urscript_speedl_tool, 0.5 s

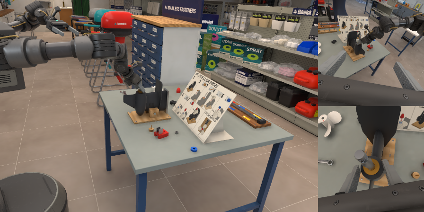R -85 482 1299, 46 79 41, 67 0 -74, 52. L -502 207 1404, 85 36 -38, -39 -6 -92, 110. Base. Camera 676, 2 41 91, 100 -6 0

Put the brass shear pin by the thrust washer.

speedl(in_tool([-0.103, 0.106, -0.061, -0.34, 0.06, 0.37]), a=5) # right
rq_move(177) # right
speedl(in_tool([0.000, 0.000, 0.000, 0.00, 0.00, 0.00]), a=5) # left
rq_move(0) # left
set_base([0.000, 0.000, 0.000])
